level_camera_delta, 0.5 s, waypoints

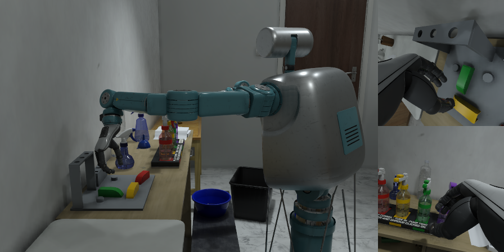R 96 275 1654, -42 77 -48, -91 -35 24, 32, tips 15 24 124, 21 70 125, 4 71 125. L -255 362 1063, 34 93 11, 45 -26 85, 36, tips 15 -21 124, 24 -72 125, 7 -72 125. Base. Camera 1225, 0 21 98, 100 2 0

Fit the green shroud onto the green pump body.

R500500500t500500500i500500500m500500500 L482533494479453537499t500500500i500500499m500500500
